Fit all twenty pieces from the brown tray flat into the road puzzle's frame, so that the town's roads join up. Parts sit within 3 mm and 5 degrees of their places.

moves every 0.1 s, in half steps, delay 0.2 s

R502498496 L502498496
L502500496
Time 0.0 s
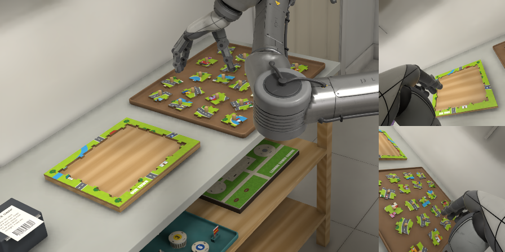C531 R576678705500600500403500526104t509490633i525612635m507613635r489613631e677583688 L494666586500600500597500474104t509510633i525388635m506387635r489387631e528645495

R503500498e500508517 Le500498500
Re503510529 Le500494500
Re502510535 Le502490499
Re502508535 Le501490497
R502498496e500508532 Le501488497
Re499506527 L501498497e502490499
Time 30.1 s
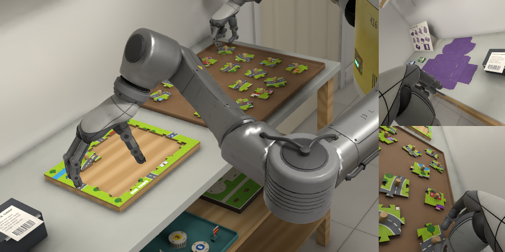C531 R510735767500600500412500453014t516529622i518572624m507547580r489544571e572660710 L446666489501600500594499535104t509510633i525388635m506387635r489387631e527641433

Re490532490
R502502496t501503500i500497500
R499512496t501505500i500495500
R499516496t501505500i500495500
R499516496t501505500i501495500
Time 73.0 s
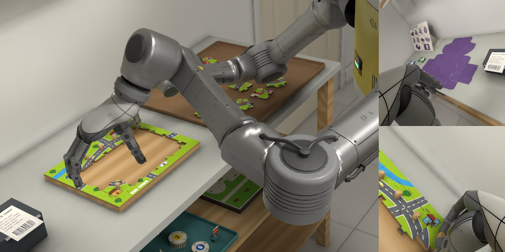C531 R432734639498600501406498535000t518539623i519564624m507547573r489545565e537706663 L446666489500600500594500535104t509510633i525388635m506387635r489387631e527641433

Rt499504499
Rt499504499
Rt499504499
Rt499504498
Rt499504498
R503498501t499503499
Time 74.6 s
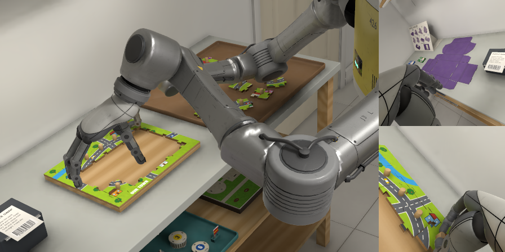C531 R432734639499600501404499529000t518539623i519564624m507547573r489545565e537705664 L446666489501600500594499535104t509510633i525388635m506387635r489387631e527641433

R502502499t499504499
R502506499t499503499
R503506501t499503499
Rt499504499
Rt499504499
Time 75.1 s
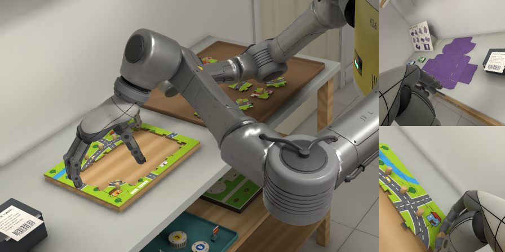C531 R433736639500600501404499529000t518539623i519564624m507547573r489545565e538705664 L446666489501600500594499535104t509510633i525388635m506387635r489387631e527641433

Rt499504499
Rt499504499
R502500499t499502499i500498499
R501502502t500500499i500499500
R501502502t500499500i500501500
hold
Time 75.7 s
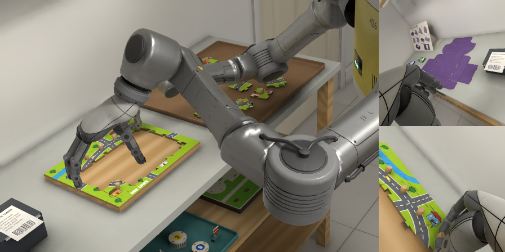C531 R433736639500600501404499529000t518539623i519564624m507547573r489545565e538705664 L446666489501600500594499535104t509510633i525388635m506387635r489387631e527641433

R503500501t500499500i500501500
Rt500498500i500501500
R503490501t499495500i499505500
R503472501t499492500i499508500m500500503r500499503
R514464513t499493500m500500505r500499504
R531468534i499502500m500500505r500499504
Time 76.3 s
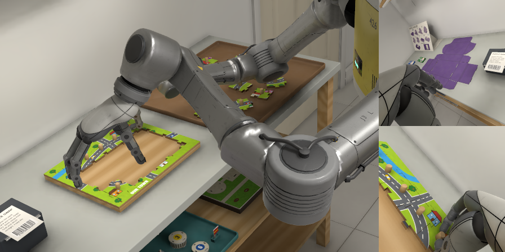C531 R433736639500600501404499529005t517536623i518567624m507547573r489545565e538705664 L446666489501600500594499535104t509510633i525388635m506387635r489387631e527641433

R550478555r500500503
R563488570i500499500m500500502
R569496579500502500500
R570498580r500500501e571488558
R569498579
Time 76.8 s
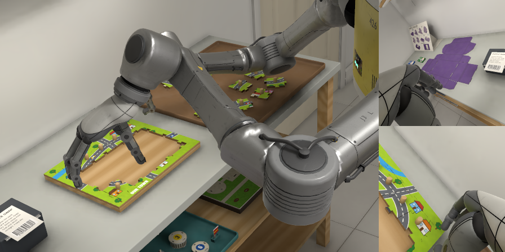C531 R440730648499600501404499529014t516529623i517572624m507547579r489544570e547704674 L446666489501600500594499535104t509510633i525388635m506387635r489387631e527641433

R570498580
R569498579
R569498579
R569500579499502498500
R569500579
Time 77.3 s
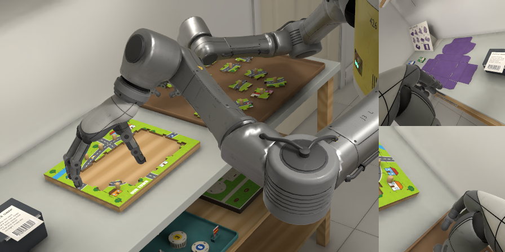C531 R461730672499600501404499529014t516529623i518572624m507547580r489544571e569701689 L446666489501600500594499535104t509510633i525388635m506387635r489387631e527641433

R570498580
R571498578
R571498578
R571498578500502500500
R569498579
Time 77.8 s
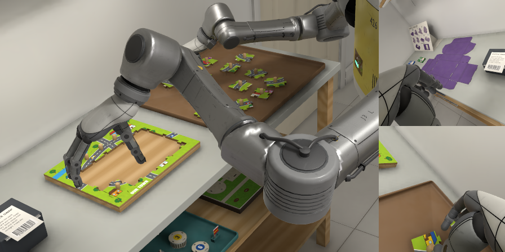C531 R478730692499600500405499530014t516529623i518572624m507547580r489544571e592693697 L446666489501600500594499535104t509510633i525388635m506387635r489387631e527641433

R571498578
R571498578
R571498578502502499500
R569498579
R569498579
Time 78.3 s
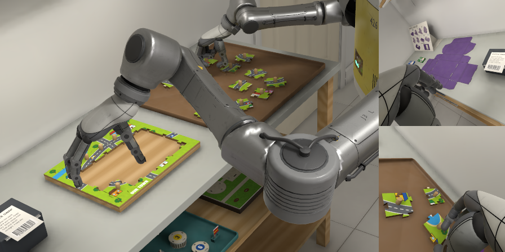C531 R497730714499600500405499530014t516529623i518572624m507547580r489544571e612684700 L446666489501600500594499535104t509510633i525388635m506387635r489387631e527641433

R571498578
R571498578500502500500
R563502570
R551510557
R535516537
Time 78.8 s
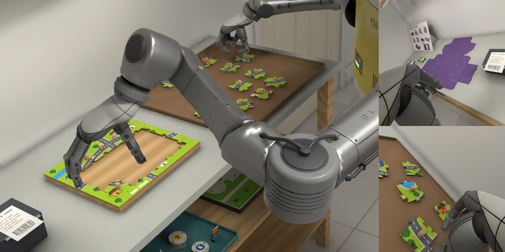C531 R517730738499600500405499532014t516529623i518572624m507547580r489544571e625675701 L446666489501600500594499535104t509510633i525388635m506387635r489387631e527641433

R519520516
R508516504
hold
R502498499
hold
